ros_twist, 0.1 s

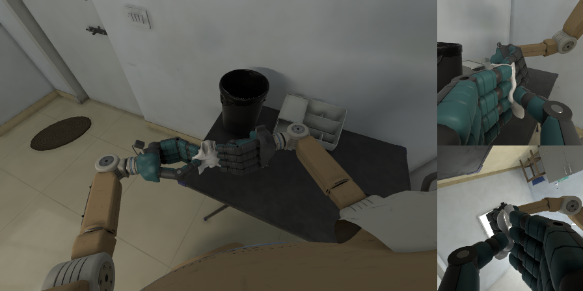R 418 -172 926, 10 99 -10, -90 14 41, 0, tips 0 -16 179, 43 9 184, 14 9 184, -14 9 184, -43 9 184. L 439 -65 934, -21 -98 -1, -98 21 6, 0, tips 0 17 180, 43 -7 184, 14 -7 184, -14 -7 184, -43 -7 184. Camera 88 -28 1488, 55 -20 -81, -35 -94 0

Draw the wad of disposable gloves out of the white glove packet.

right_twist: {linear: {x: 0.000, y: 0.000, z: 0.000}, angular: {x: 0.00, y: 0.00, z: 0.00}}
right_gripper: {position: 0.000}
right_thumb: {thumb_x: 0.000, thumb_y: -0.092, thumb_z: 0.049}
right_index: {index_x: 0.000, index_y: 0.070, index_z: 0.020}
right_middle: {middle_x: 0.000, middle_y: 0.071, middle_z: 0.020}
right_ring: {ring_x: 0.000, ring_y: 0.070, ring_z: 0.020}
right_little: {little_x: 0.000, little_y: 0.070, little_z: 0.019}
left_twist: {linear: {x: 0.000, y: 0.000, z: 0.000}, angular: {x: 0.00, y: 0.00, z: 0.00}}
left_gripper: {position: 0.000}
left_thumb: {thumb_x: 0.000, thumb_y: 0.000, thumb_z: 0.000}
left_index: {index_x: 0.000, index_y: 0.000, index_z: 0.000}
left_middle: {middle_x: 0.000, middle_y: 0.000, middle_z: 0.000}
left_ring: {ring_x: 0.000, ring_y: 0.000, ring_z: 0.000}
left_little: {little_x: 0.000, little_y: 0.000, little_z: 0.000}
